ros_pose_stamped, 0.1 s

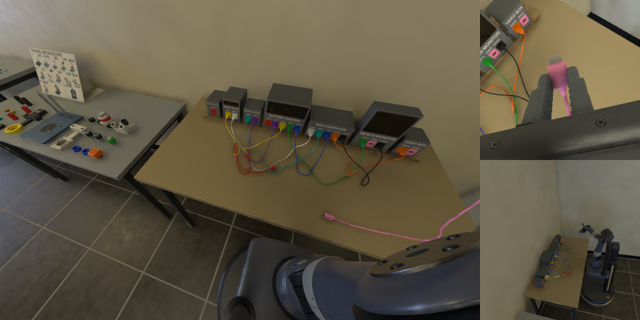R 351 -304 314, 56 -42 -71, -59 -81 1, 20. Base. Camera 11 176 593, 58 19 -79, 31 -95 0
pose: {position: {x: 0.3509, y: -0.3036, z: 0.3143}, orientation: {x: 0.880, y: -0.287, z: 0.359, w: 0.120}}
gripper: {position: 0.0199}
base: {forward: 0.0000, left: 0.0000, turn_left: 0.000}

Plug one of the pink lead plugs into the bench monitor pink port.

pose: {position: {x: 0.3712, y: -0.2989, z: 0.2964}, orientation: {x: 0.885, y: -0.277, z: 0.358, w: 0.112}}
gripper: {position: 0.0002}
base: {forward: 0.0000, left: -0.0001, turn_left: 0.000}
